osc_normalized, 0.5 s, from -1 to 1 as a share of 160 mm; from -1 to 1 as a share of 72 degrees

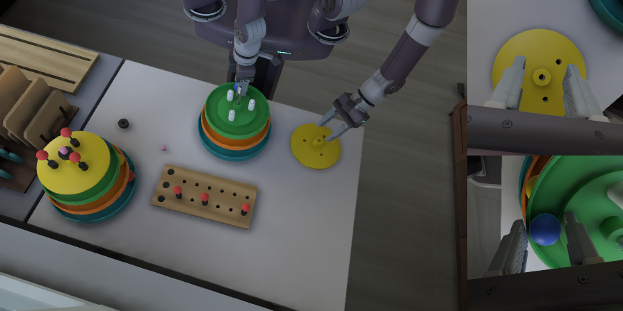R 230 -41 141, -1 -1 -100, 97 25 -1, 44. L 321 245 112, 29 -43 -85, -83 -56 0, 46. Base. Camera 837 -24 887, -44 0 -90, -16 98 8

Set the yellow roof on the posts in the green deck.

[-0.007, -0.040, 0.294, 0.005, 0.002, -0.004, -0.11, -0.020, 0.017, -0.212, -0.001, 0.000, 0.003, 0.03, 0.000, 0.000, 0.000]
